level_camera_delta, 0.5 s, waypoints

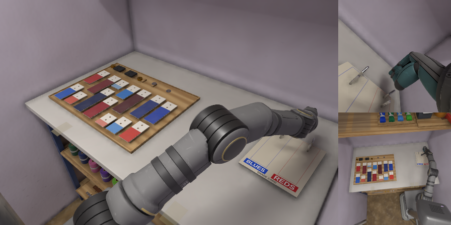R 434 567 632, 29 91 30, 64 -41 65, 0, tips 18 37 67, 15 40 105, 5 37 63. Base. Camera 651, -2 62 79, 100 4 0

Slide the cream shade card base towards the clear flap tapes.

R516519524500501499500t500500501i500500500m500500501 B500500500
